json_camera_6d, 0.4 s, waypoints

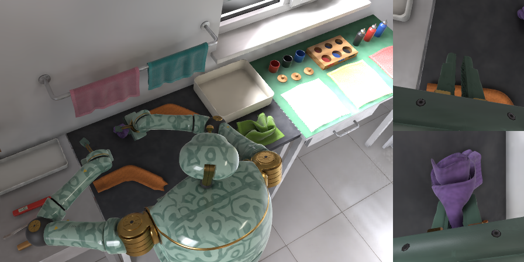R -307 -4 1689, -47 17 87, -45 -89 -7, 11. L -407 114 1525, -32 3 95, 88 -37 30, 9. Base. Camera 1451, 6 -56 -83
{"right": {"position": [-0.307, -0.004, 1.689], "rotation": [-0.760, 0.422, -0.494, -0.449, -0.891, -0.070], "gripper": 0.011}, "left": {"position": [-0.407, 0.114, 1.525], "rotation": [-0.358, -0.929, -0.091, 0.879, -0.368, 0.304], "gripper": 0.009}, "base": [0.000, 0.000, 0.000]}

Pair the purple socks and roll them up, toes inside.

{"right": {"position": [-0.306, 0.000, 1.692], "rotation": [-0.760, 0.421, -0.495, -0.447, -0.892, -0.071], "gripper": 0.006}, "left": {"position": [-0.406, 0.114, 1.525], "rotation": [-0.358, -0.929, -0.091, 0.879, -0.368, 0.304], "gripper": 0.010}, "base": [0.000, 0.000, 0.000]}
